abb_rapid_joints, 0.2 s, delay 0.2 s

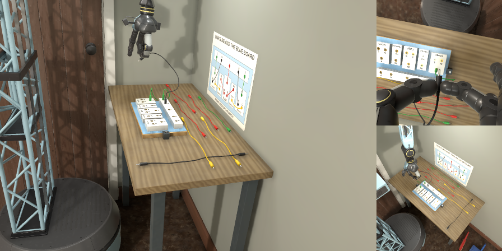R joints -14 53 -2 137 30 -4 -119, 418 51 250, -9 -9 -99, -21 98 -7, 3, tips 0 -15 159, 30 94 177, 0 11 161, -30 98 175. Torso joints 900. Camera 265 -1342 616, 24 86 -44, 97 -23 8
MoveAbsJ [-13.6,53.0,-2.5,136.5,30.0,-3.7,-119.5], vmax, fine, tool0;
g_MoveTo 2.8;
Set_thumb [0.0,-14.7,158.5];
Set_index [30.3,94.3,176.7];
Set_middle [0.0,11.3,160.8];
Set_ring [-30.3,97.8,175.5];
Set_torso [900.0];

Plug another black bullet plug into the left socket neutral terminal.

MoveAbsJ [0.4,60.0,8.4,143.6,13.9,-34.3,-116.3], vmax, fine, tool0;
g_MoveTo 0.0;
Set_thumb [0.0,0.3,148.1];
Set_middle [0.0,-13.3,143.7];
Set_ring [-30.3,98.2,175.3];
